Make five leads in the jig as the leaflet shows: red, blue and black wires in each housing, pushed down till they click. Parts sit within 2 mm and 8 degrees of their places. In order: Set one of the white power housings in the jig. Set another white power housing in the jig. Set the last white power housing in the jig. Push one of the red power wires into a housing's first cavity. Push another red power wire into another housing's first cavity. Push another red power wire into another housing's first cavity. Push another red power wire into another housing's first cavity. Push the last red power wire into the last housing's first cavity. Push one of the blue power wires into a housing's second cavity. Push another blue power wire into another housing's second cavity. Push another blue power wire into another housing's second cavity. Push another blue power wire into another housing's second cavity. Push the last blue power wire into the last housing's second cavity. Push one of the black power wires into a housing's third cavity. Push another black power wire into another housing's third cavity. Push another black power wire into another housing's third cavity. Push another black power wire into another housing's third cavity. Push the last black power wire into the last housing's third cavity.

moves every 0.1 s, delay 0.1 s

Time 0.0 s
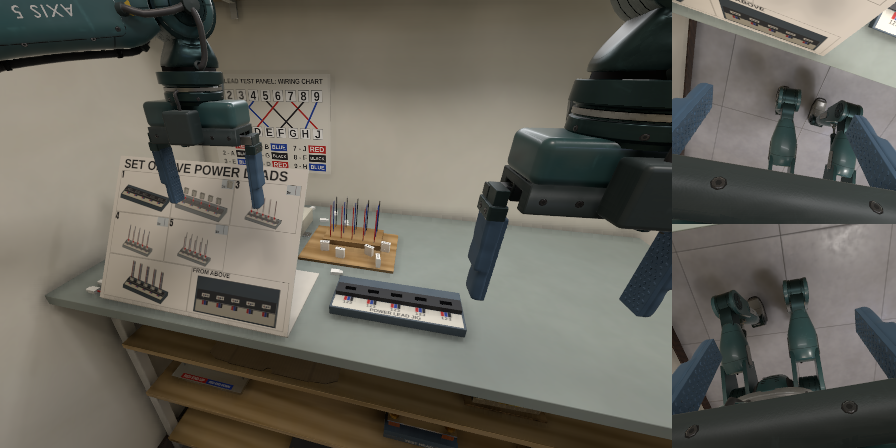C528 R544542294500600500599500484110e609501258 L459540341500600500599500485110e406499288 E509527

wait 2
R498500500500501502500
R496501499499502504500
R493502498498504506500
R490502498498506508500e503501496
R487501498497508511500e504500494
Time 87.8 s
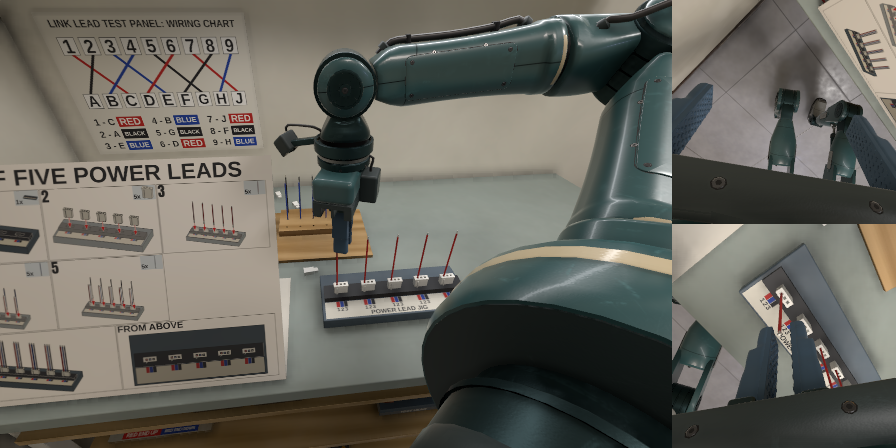C536 R502567331501600499526500597012e577506325 L384537267500600500574500568110e392496193 E457535

R500476519
R501487533
R501498543
R501505548500500500500
R501508550500500501500
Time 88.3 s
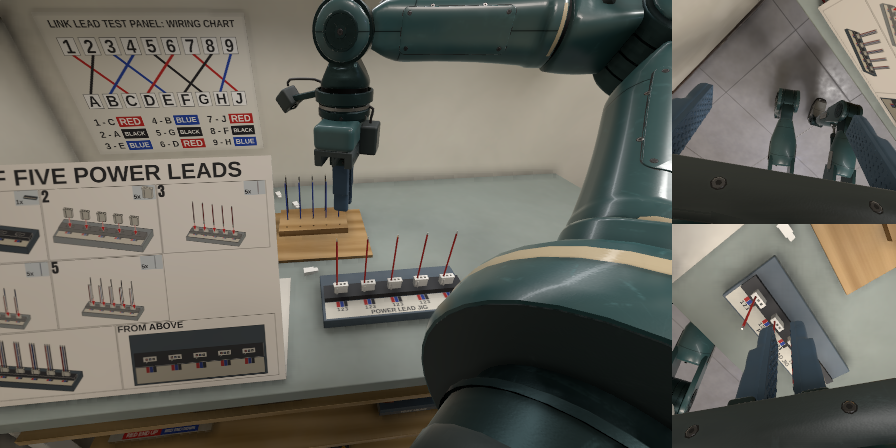C536 R503559349501600499526501596012e574505326 L384537267500600501574500568110e392496193 E457535

R501508550
R501509551
R501509550500500501500
R501509549
R501509548
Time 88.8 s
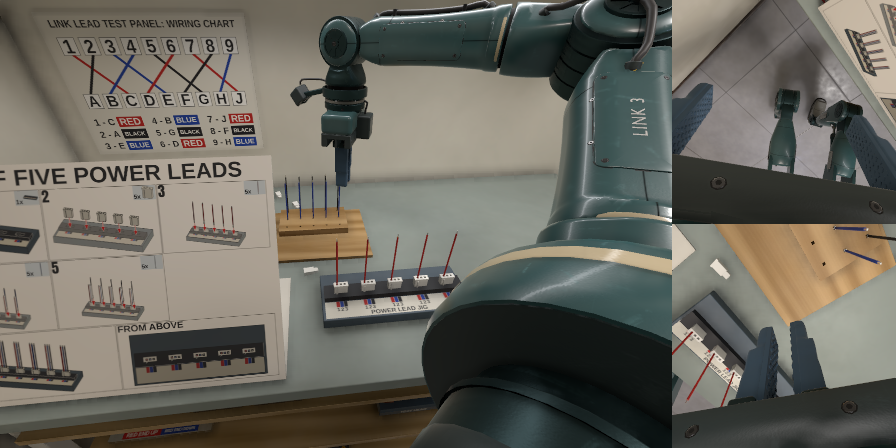C536 R504563374500600497526503596012e564506332 L384537267500600501574500568110e392496193 E457535

R500509541
R500510532
R500510520
R500509509
R499505503
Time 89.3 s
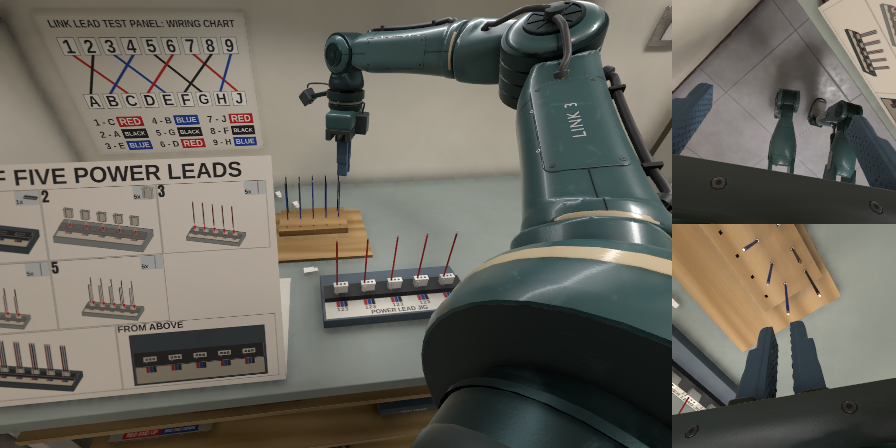C536 R504569391500600497526503596012e555509337 L384537267500600501574500568110e392496193 E457535

R500502501
hold
hold
R500504499
R500510499
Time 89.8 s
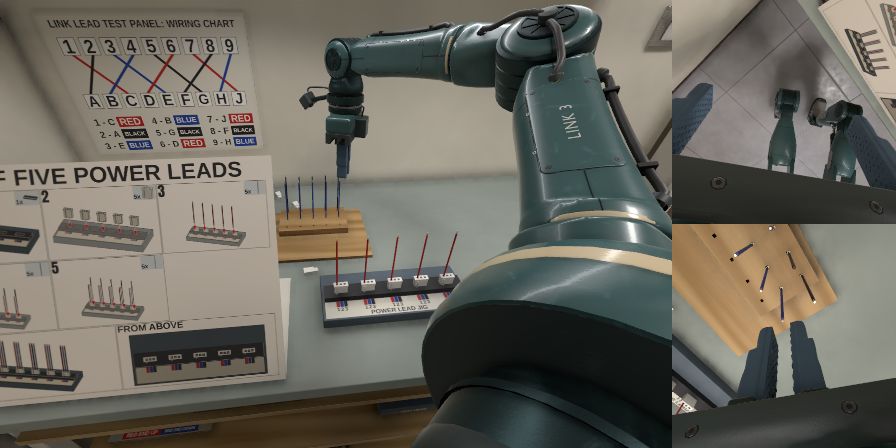C536 R504570391500600498526502596012e555510337 L384537267500600501574500568110e392496193 E457535

R500515499
R500517499500500501500
R500513500
R500508500
R499504499
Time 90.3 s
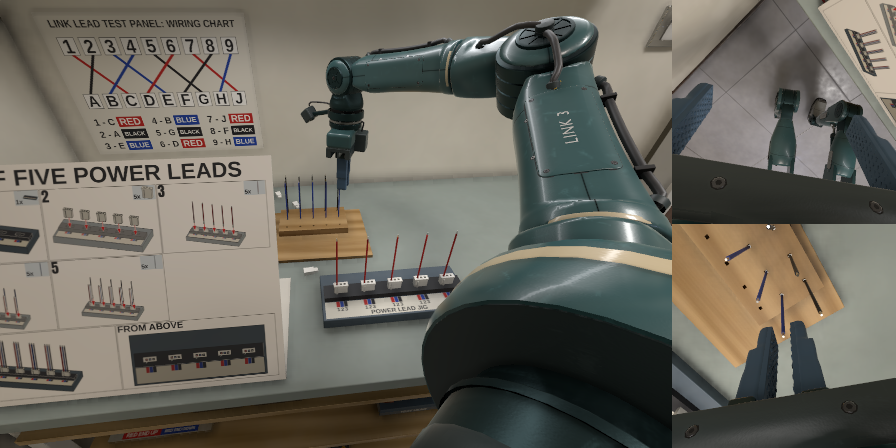C536 R504577391499600498526502596012e556512338 L384537267500600500574500568110e392496193 E457535

hold
hold
R501500500500500500488
hold
R500500500
